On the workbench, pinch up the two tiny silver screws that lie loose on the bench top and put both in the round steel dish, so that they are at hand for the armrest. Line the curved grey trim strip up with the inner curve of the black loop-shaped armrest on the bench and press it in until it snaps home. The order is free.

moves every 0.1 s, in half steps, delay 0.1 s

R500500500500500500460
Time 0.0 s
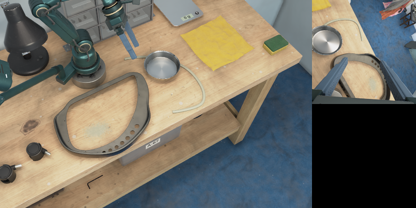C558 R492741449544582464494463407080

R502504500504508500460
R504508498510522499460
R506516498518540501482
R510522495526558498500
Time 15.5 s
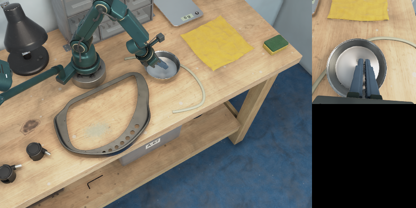C558 R521793475551581528548500412004

R490524507
hold
hold
hold
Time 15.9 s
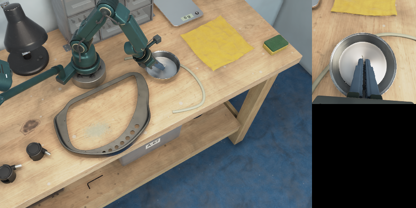C558 R519798477550582529550500414004

hold
hold
R500500500500500500515
hold
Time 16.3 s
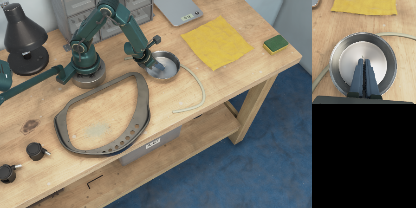C558 R519798477550582529550500414009

hold
hold
hold
hold
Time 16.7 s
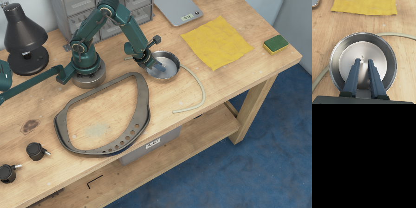C558 R519798477550582529550500414019

hold
hold
hold
hold
R500490500
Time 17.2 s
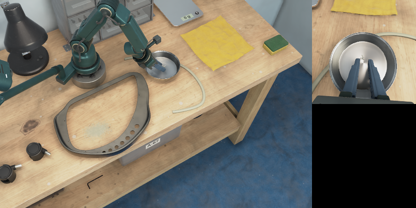C558 R519798477550582529550500414019

R500478500
R502462500
R504454500500502500503
R512452499498510498500
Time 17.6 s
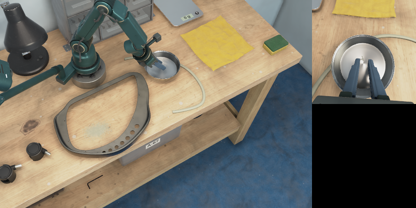C558 R519793477550582529550500414021

R522458499498518494500
R534468498495526490500
R542478497493534488500
R548486497493540488500
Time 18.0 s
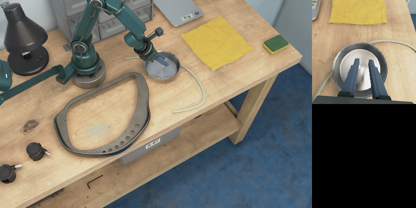C558 R522788477555581522542497409022

R552490495493544488500
R552492495493546488500
R552492495495546488500
R550490495495546488500
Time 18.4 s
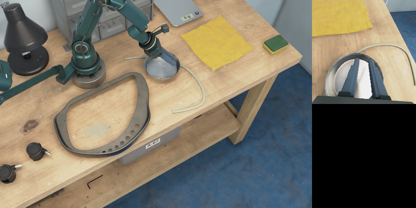C558 R530786476563577505519491402022

R548492495495546490500
R546492495498548492500
R544494495499548492500
R540496495501548492500
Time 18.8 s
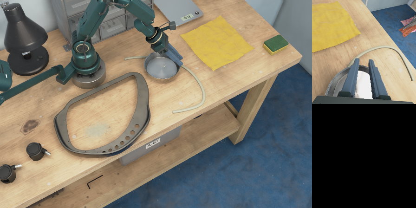C558 R538785475566574486492489401022

R538498496502546494500
R534504496504546496500
R530510496504546496500
R526516496506548498500
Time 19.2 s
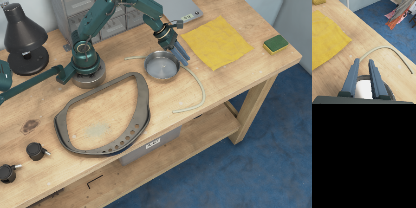C558 R545785474562572468463491407022

R522522497506548500500
R520524497508546499500
R518526497508546499500
R518526497510544499500
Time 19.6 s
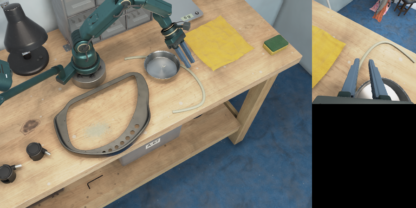C558 R548789474554573457443494418022

R516526499512544499500
R514522499512538499500
R512518499510532499500
R508512499508520499500
